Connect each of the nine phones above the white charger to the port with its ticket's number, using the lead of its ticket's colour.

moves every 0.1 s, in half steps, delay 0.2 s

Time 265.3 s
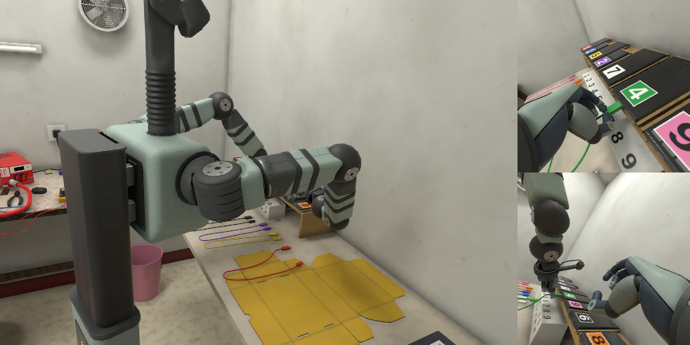C520 R544611526463550578519421559013t514521591i514558591m505536562r492534556e554561435 L519640580544587523546500411000t514469590i516454592m505463560r492465553e474547526

L520492501500502496500r500501501
L529488501t501499500
L532488503i500502500r500501500
L534490504502504496500t501498499i500504499m500500499r500500498
L537492507t502497499i501505499m500500498
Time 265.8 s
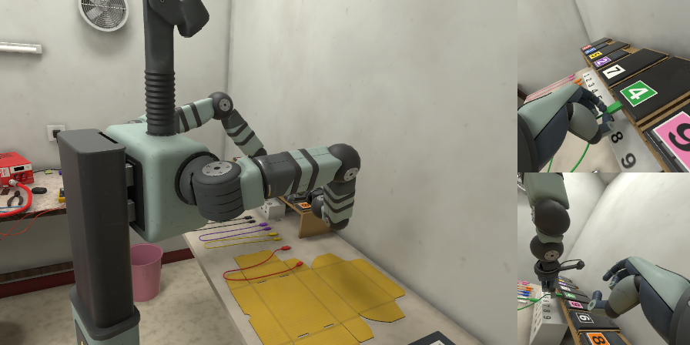C520 R544611526463550578519421559013t514521591i514558591m505536562r492534556e554561435 L519640580544587522546500411000t514469590i516454592m505464560r492466554e474547526

L539492506i501505498m500500497r500500498
L539490506t501496498i501506498r500500498
Lt501495498i501507498m500500497r500500498
Lt502494497i502508497r500500498
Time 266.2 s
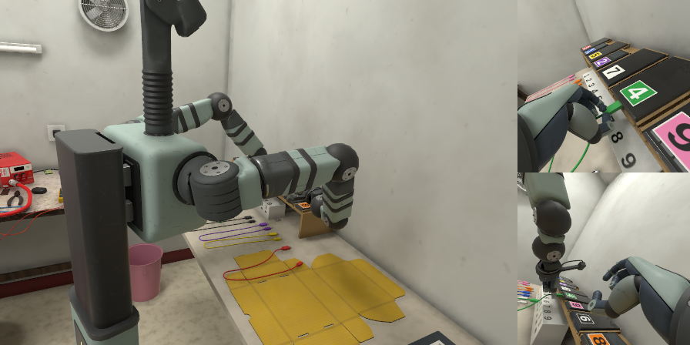C520 R543610526463550578519421559013t514521591i514558591m505536562r492534556e554561436 L519640580544587522546500411000t514468590i516453591m505463559r492466553e474548525

Lt502493497i502509497m500500497r500500498
Lr500500498
L542492506i500510497m500500498r500499498
L546494503t501491496i500510496m500499498
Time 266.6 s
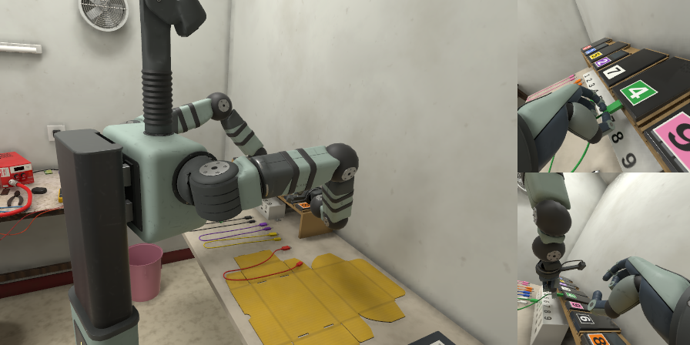C520 R543610526463550578519421559013t514521591i514558591m505536562r492534556e554561436 L519640580544587522546500411000t515467589i517453590m506463555r492466550e474548525

Lr500499499
L540494505r500499499
L538492508
Lt502493497i502509497r500499499
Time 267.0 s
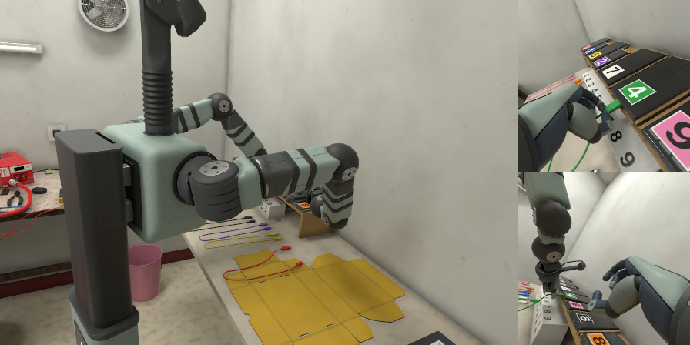C520 R543610526463550578519421559013t514521591i514558591m505536562r492534556e554561435 L520640579544587522546500411000t514467589i516454590m506462553r492465548e474548525

L540488509
L542488505
L543490504i501508498
L544494502t501494497
L542494505
